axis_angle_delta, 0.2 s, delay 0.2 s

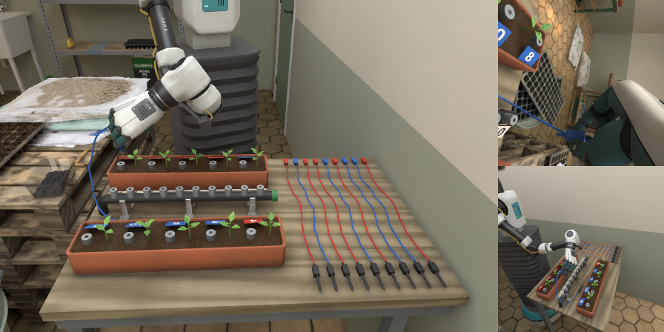R 453 -371 216, -58 -44 -69, 61 -79 -1, 0, tips 13 36 123, 16 57 125, 7 45 63, -10 43 56, -22 41 51. Base. Camera 1196 -376 586, -77 34 -53, 40 92 1

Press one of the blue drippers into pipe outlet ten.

position: -1.7 -2.5 -7.1; rotation: -0.70 0.59 0.41 3.2; thumb: 0.6 3.0 -1.4; index: 0.7 -3.2 -1.7; middle: 0.0 -0.1 0.0; ring: 0.0 0.0 0.0; little: 0.1 -0.1 0.0
base: 0.0 0.0 0.0
